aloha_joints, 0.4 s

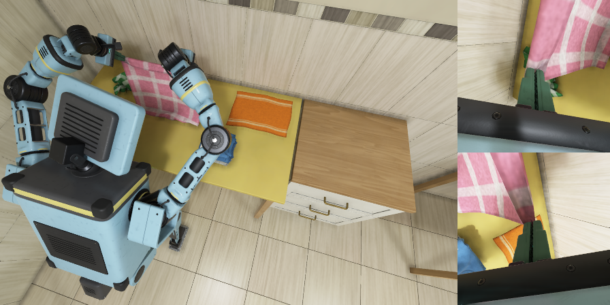R joints 153 31 -86 78 -96 90 -43, 656 -195 1143, 59 -1 -81, 81 0 59, 2. L joints 154 26 -87 76 85 -90 -40, 655 151 1140, 58 0 -82, -82 1 -58, 1. Torso joints 297. Base. Camera 30 -528 1787, 41 12 -90, 27 -96 -1
[2.680, 0.447, -1.511, 1.326, 1.480, -1.563, -0.702, 0.01, 2.678, 0.538, -1.502, 1.361, -1.675, 1.570, -0.746, 0.02, 0.297, 0.000, 0.000, 0.000]

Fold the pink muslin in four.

[2.604, 0.409, -1.525, 1.232, 1.427, -1.485, -0.752, 0.00, 2.607, 0.495, -1.524, 1.262, -1.724, 1.488, -0.796, 0.00, 0.297, 0.000, 0.000, 0.000]
